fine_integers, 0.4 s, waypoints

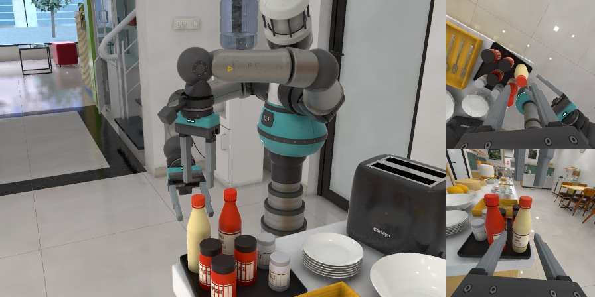R 450 311 110, 16 93 -34, 99 -17 1, 58. L 462 367 217, -1 0 -100, 54 -84 0, 44. Camera 770 1127 575, -41 -85 -34, -90 43 0
45047,31066,10969,-16034,-13595,-11338,5800,46233,36664,21653,-30103,-8882,114,4400

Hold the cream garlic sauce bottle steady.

45069,31070,10327,-16036,-13594,-11342,5800,46233,36662,21101,-30105,-8880,113,4400
